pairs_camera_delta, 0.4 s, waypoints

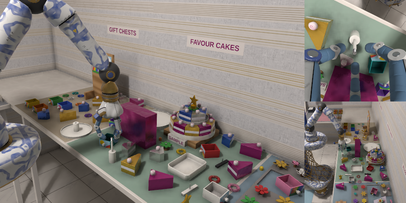R -156 132 1028, -2 93 36, -62 -29 73, 42, tips 0 -29 147, 25 15 147, -25 14 147. Base. Camera 1391, 2 -93 -36

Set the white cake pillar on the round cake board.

position x=+0 y=+34 z=+12 rotation rx=+0.1 ry=+0.9 rz=+0.3 grip=-8 thumb thumb_x=+0 thumb_y=+5 thumb_z=-2 index index_x=-5 index_y=-3 index_z=-2 middle middle_x=+5 middle_y=-3 middle_z=-2
